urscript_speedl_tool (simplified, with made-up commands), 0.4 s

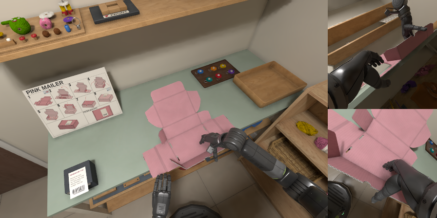R 195 786 311, 1 97 -23, -44 21 87, 96, tips 15 -12 123, 21 106 124, 4 106 125, -13 107 121, -28 104 102. L -22 802 164, 6 51 86, -15 86 -49, 60, tips 15 -9 125, 21 -84 125, 4 -84 125, -12 -85 122, -28 -87 109. Base. Camera 1640, -4 80 60, 100 4 0

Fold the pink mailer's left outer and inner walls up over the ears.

right: speedl(in_tool([-0.005, 0.007, 0.025, 0.00, 0.00, 0.00]), a=5)
right: rq_move(0)
right: set_thumb([0.000, 0.000, 0.000])
right: set_index([0.000, 0.000, 0.000])
right: set_middle([0.000, 0.000, 0.000])
right: set_ring([0.000, 0.000, 0.000])
right: set_little([0.000, 0.000, 0.000])
left: speedl(in_tool([0.000, 0.000, -0.002, 0.00, 0.00, 0.00]), a=5)
left: rq_move(96)
left: set_thumb([0.000, 0.000, 0.000])
left: set_index([0.000, 0.000, 0.000])
left: set_middle([0.000, 0.000, 0.000])
left: set_ring([0.000, 0.000, 0.000])
left: set_little([0.000, 0.000, 0.000])
set_base([0.000, 0.000, 0.000])
